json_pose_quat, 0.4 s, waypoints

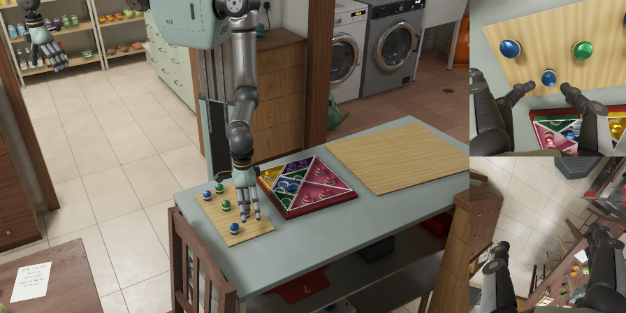R 490 -378 1253, 0 0 -100, 0 100 0, 126, tips 0 -75 145, 23 74 147, 0 74 147, -23 74 147. L 504 454 887, 3 2 -100, -77 -64 -4, 41, tips 0 30 145, 23 -101 131, 0 -28 147, -23 -102 130. Base. Camera 1507 1041 1817, -72 -44 -54, -49 87 -6
{"right": {"position": [0.490, -0.378, 1.253], "rotation": [0.001, 0.000, -1.000, 0.000], "gripper": 0.126, "thumb": [0.000, -0.075, 0.145], "index": [0.023, 0.074, 0.147], "middle": [0.000, 0.074, 0.147], "ring": [-0.023, 0.074, 0.147]}, "left": {"position": [0.504, 0.454, 0.887], "rotation": [0.017, -0.904, 0.427, -0.007], "gripper": 0.041, "thumb": [0.000, 0.030, 0.145], "index": [0.023, -0.101, 0.131], "middle": [0.000, -0.028, 0.147], "ring": [-0.023, -0.102, 0.130]}, "base": [0.000, 0.000, 0.000]}

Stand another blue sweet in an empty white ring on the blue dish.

{"right": {"rotation": [0.001, 0.000, -1.000, -0.001]}, "left": {"position": [0.503, 0.454, 0.870], "rotation": [0.025, -0.904, 0.427, -0.007], "gripper": 0.029, "thumb": [0.000, 0.024, 0.145], "index": [0.023, -0.103, 0.128], "middle": [0.000, -0.021, 0.147]}}
